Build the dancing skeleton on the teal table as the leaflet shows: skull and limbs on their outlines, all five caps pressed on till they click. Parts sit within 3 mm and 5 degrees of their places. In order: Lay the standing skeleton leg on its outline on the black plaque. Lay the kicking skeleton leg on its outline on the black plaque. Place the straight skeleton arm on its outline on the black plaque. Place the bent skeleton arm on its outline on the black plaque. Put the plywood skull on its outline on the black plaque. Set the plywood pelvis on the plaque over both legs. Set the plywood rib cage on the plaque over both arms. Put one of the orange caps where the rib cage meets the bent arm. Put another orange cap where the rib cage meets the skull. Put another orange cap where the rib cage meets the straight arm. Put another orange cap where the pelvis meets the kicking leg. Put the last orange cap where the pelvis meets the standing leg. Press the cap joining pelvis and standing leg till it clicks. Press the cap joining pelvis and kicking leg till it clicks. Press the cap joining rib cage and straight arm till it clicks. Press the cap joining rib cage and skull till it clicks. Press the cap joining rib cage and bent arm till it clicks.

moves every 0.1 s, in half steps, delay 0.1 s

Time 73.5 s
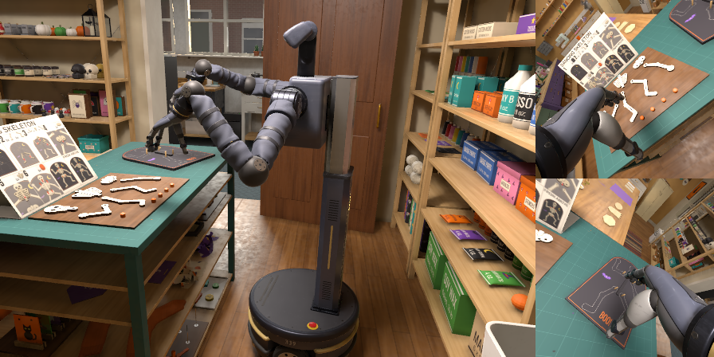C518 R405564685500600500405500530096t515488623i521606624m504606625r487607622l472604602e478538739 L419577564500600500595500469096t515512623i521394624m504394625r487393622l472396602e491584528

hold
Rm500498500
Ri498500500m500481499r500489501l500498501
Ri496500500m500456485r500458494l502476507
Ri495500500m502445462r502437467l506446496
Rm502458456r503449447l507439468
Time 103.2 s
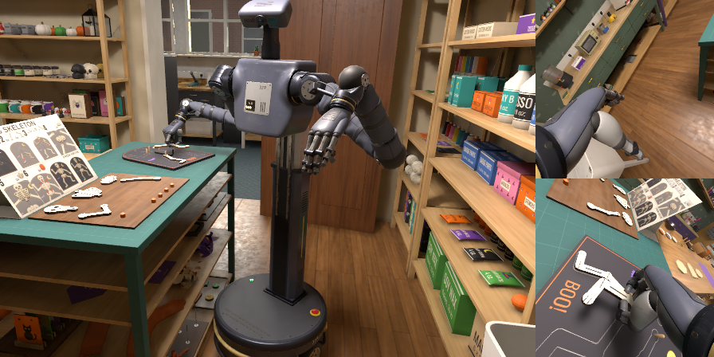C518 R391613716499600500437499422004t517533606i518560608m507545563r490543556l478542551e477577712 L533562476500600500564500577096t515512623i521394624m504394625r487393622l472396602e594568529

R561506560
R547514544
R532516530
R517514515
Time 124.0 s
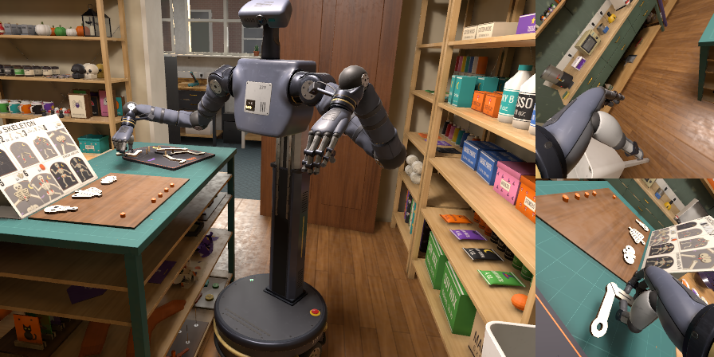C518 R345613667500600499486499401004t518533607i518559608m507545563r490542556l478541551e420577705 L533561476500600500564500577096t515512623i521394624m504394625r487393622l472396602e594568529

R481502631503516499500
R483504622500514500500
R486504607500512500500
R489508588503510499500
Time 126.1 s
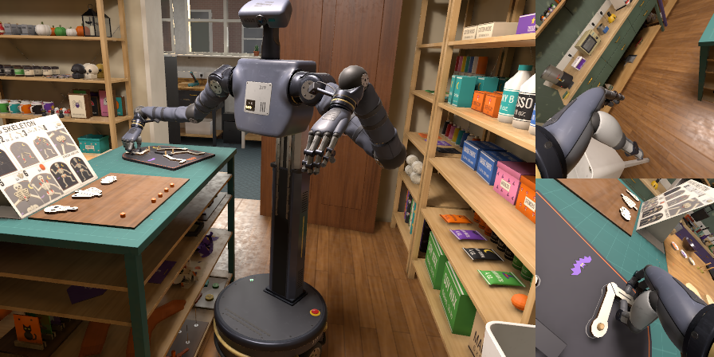C518 R339624707501600499471499404004t518533607i518559608m507545563r490542556l478541551e415569708 L533561476500600500564500577096t515512623i521394624m504394625r487393622l472396602e594568529

R500510500
hold
hold
hold
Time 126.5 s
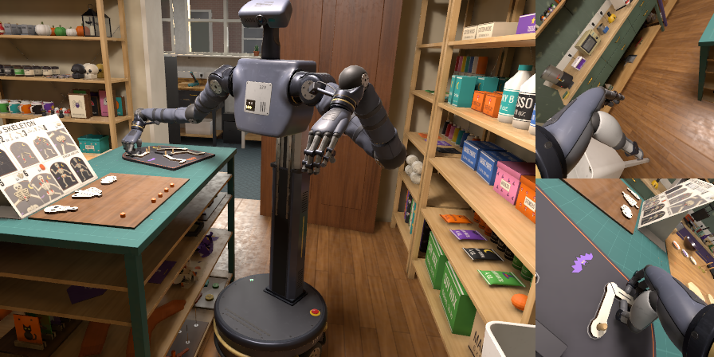C518 R339625707500600499472499404004t518532607i518559608m507545563r490542556l478541551e415570707 L533561476500600500564500577096t515512623i521394624m504394625r487393622l472396602e594568529

R500502500498500499500t500503499i501495498
Rt499500500i500499500
R500500500t500498500i500501500
Rt500497500i500503500
R500494500t500495502i499504500
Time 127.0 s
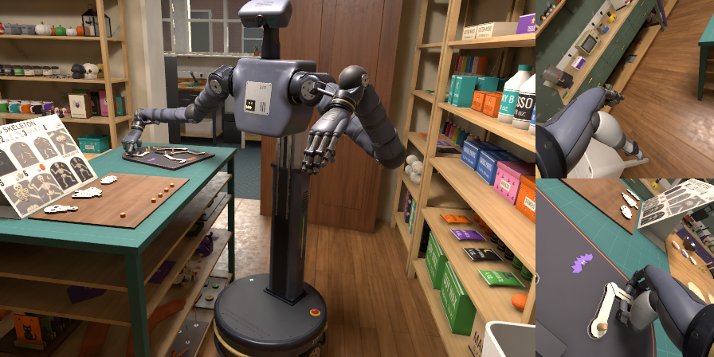C518 R339625707501600498472498404006t518531607i518560608m507545563r490542556l478541551e415570707 L533562476500600500564500577096t515512623i521394624m504394625r487393622l472396602e594568529

R500486500t500492500i499509500m500499503r500499502l500499501
R502476501t499495500m500500506r500497503l501497503
R502468501t499498499m500499507r500499506l501498505
R500472500i500501500m500500506r500499504l500499503
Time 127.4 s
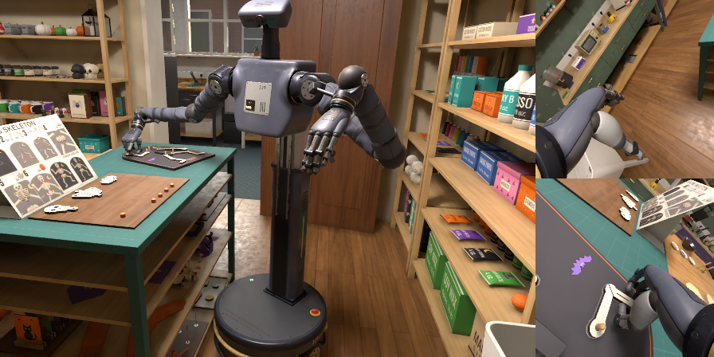C518 R339622707501600498472498404017t517524607i517569608m507544567r490540559l479539553e416569709 L533561476500600500564500577096t515512623i521394624m504394625r487393622l472396602e594568529

R498480499m500500505r500499503l500500502
Rr500500502l500500502
Rr500500502
Rr500500502
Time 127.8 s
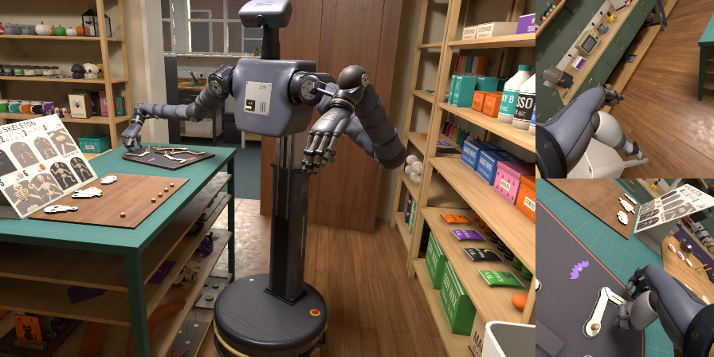C518 R339618707501600498472498404017t517525607i517569608m507544573r490540563l478539557e416568709 L533561476500600500564500577096t515512623i521394624m504394625r487393622l472396602e594568529

Rr500500502l501500502
Rm500500501
Rt501498504i499504506
Rt501489513i498515514
Rt501476517i498528516r500500501
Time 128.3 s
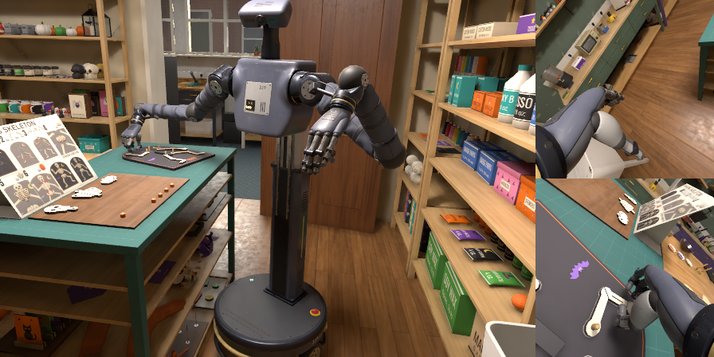C518 R339618707501600498472498404019t517523609i516572612m507544574r491540565l479539559e416568709 L533561476500600500564500577096t515512623i521394624m504394625r487393622l472396602e594568529

Rt498470512i499530509
Rt499474504l500500501
Rt498486499i501508499
hold
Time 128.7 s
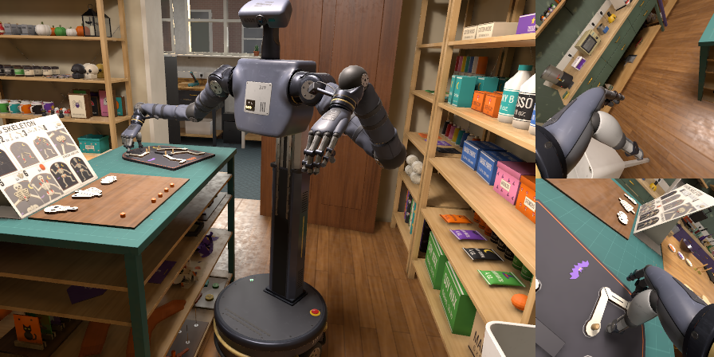C518 R339618707501600498472498404068t517491624i515604624m507544574r491540566l479539559e416568709 L533561476500600500564500577096t515512623i521394624m504394625r487393622l472396602e594568529

hold
R500488500t499507501i500497501
R501476498t499515501i499489501
R499462484i499488501
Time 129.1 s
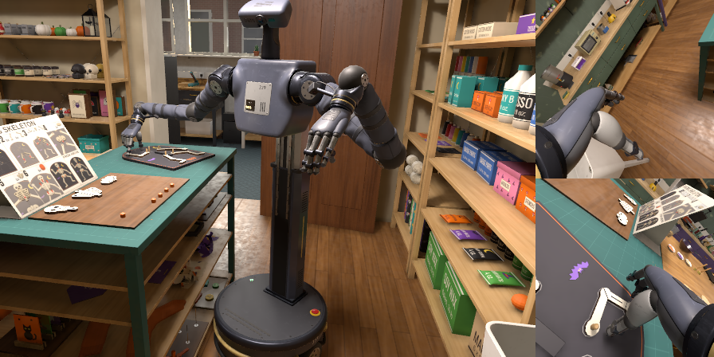C518 R339616707501600498471498404066t516492624i515603625m507544574r491540566l479539560e416568709 L533561476500600500564500577096t515512623i521394624m504394625r487393622l472396602e594568529

R499456466t500505500i500489500
R496466437502502501500t500503500i500497500
R494484410t500504500i500499500
R492496388500502500500t500509500i500495500m500500498r499501498l500501498e505524487
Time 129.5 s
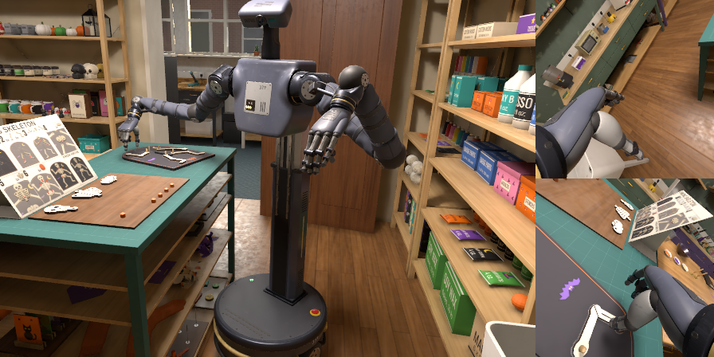C518 R338609694500600499471499404049t515504624i515591626m507544574r491540566l479539560e418570709 L533561476500600500564500577096t515512623i521394624m504394625r487393622l472396602e594568529

R490498374498504499500t500502500i500498500m499500500r499500500l500501500
R491500368498504499500t500498500i500501500
R490500365499504502500i500502500m500500501r500500501l500500501
R489500367499504502500
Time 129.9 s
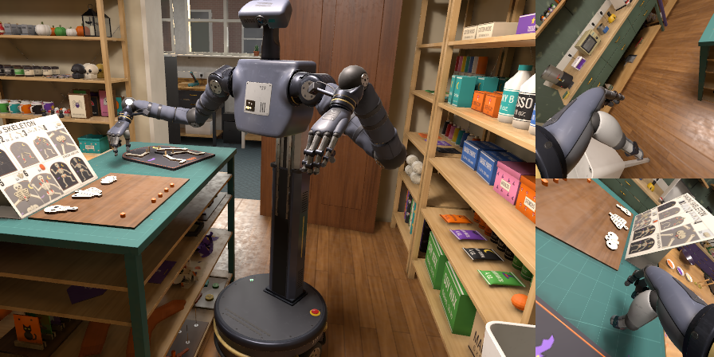C518 R336609669501600499469500405046t515506624i515589626m506544574r490540566l479540559e417574706 L533561476500600500564500577096t515512623i521394624m504394625r487393622l472396602e594568529

R489500367497504501500
R489500367497504501500
R489500367500504500500
R489500367500504500500
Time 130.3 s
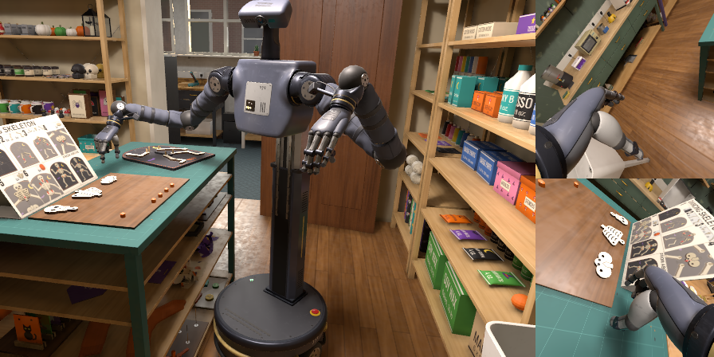C518 R334609636501600500466500406047t515505624i515589626m506544574r490540566l478540560e407576695 L533561476500600500564500577096t515512623i521394624m504394625r487393622l472396602e594568529

R489500367499504502500
R491500368499504502500
R488500368499506502500
R488500368
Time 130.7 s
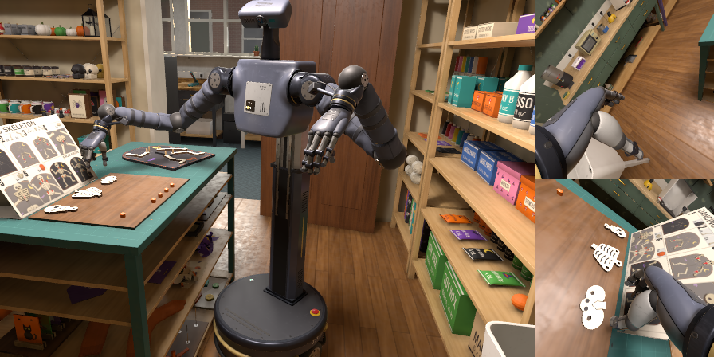C518 R332609611501600500463500407047t515505624i515589626m506544574r490540566l478540560e400577684 L533561476500600500564500577096t515512623i521394624m504394625r487393622l472396602e594568529

R489500367499504502500
R489500367499504502500
R489500367499504502500
R489500367499504502500
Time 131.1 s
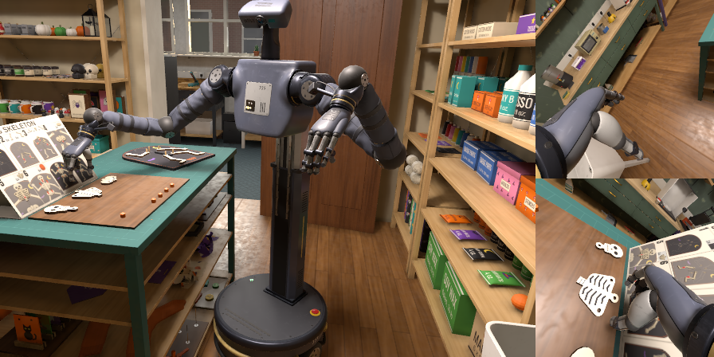C518 R330609578500600500460500408047t515505624i515589626m506544574r490540566l478540560e391578655 L533561476500600500564500577096t515512623i521394624m504394625r487393622l472396602e594568529

R488500368500504500500
R490500378500504500500
R492502393501504503500
R492512413
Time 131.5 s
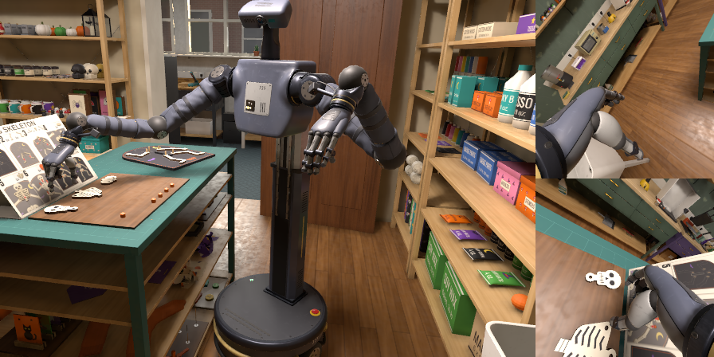C518 R328609551501600500458500409047t515505624i515589626m506544574r490540566l478540560e390571630 L533562475500600500564500577096t515512623i521394624m504394625r487393622l472396602e594568529

R495522435499502502500
R497532458
R496538478
R498530490
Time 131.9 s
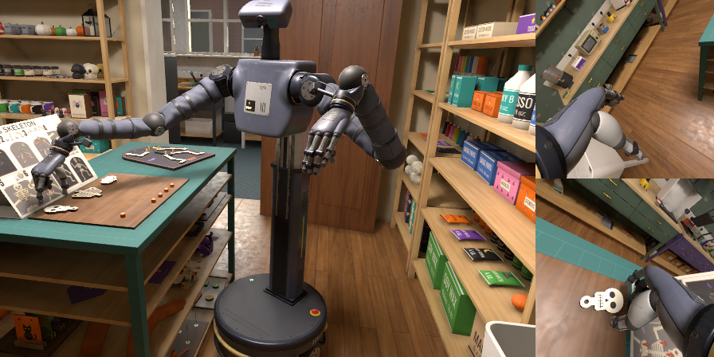C518 R327615540500600500457500410047t515505624i515589626m506544574r490540566l478540560e391567619 L533562476500600500564500577096t515512623i521394624m504394625r487393622l472396602e594568529

R499516497
R500508500
hold
hold
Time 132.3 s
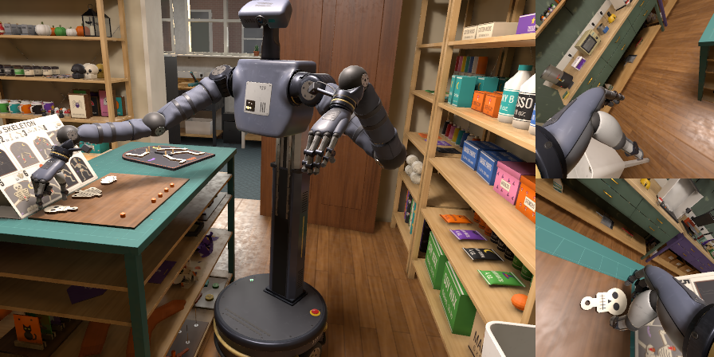C518 R327617540500600500457500410047t515505624i515589626m506544574r490540566l478540560e392567618 L533561476500600500564500577096t515512623i521394624m504394625r487393622l472396602e594568529

hold
R499512502
R499524502
R500526500
R500522500
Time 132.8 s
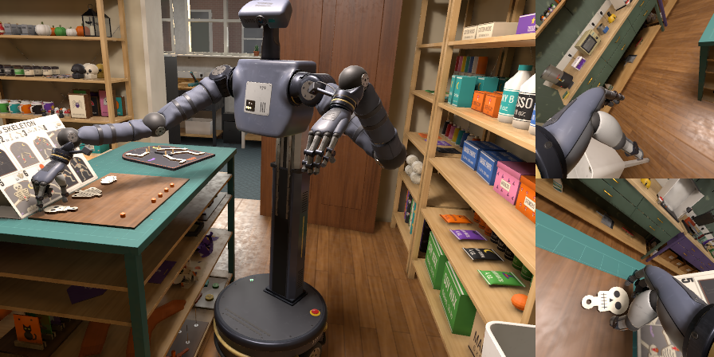C518 R327620540500600500457500410047t515505624i515589626m506544574r490540566l478540560e392567617 L533561476500600500564500577096t515512623i521394624m504394625r487393622l472396602e594568529

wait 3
R500502500t500499500
Rt500504500i500497500
Ri500496500
hold
Rt500504500i500496500
